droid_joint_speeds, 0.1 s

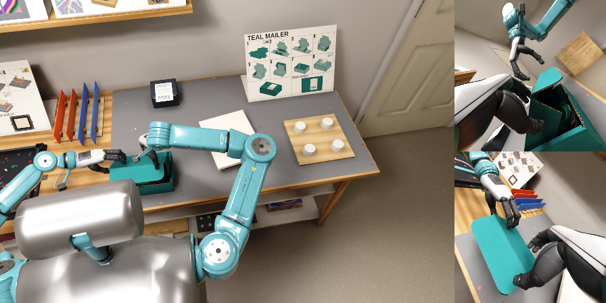R joints 105 34 -83 114 72 -76 59, 493 -56 988, -12 3 -99, 91 41 -9, 64, tips 15 7 124, 22 87 125, 4 86 125. L joints 64 47 -58 98 121 -44 -58, 521 80 930, 11 -56 -82, -15 81 -57, 52, tips 15 -13 125, 21 -80 125, 4 -80 125. Torso joints 233. Base. Camera -142 -230 1887, 57 -8 -82, -14 -99 0

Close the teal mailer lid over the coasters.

[0.12, -0.55, -0.19, -0.37, 0.12, -0.47, 0.57, 0.33, 0.000, 0.000, 0.000, 0.000, 0.000, 0.000, 0.000, 0.000, 0.000, 0.00, 0.00, -0.01, 0.00, -0.01, 0.00, 0.01, 0.48, 0.000, 0.000, 0.000, 0.000, 0.000, 0.000, 0.000, 0.000, 0.000, 0.000, 0.000, 0.000, 0.00]
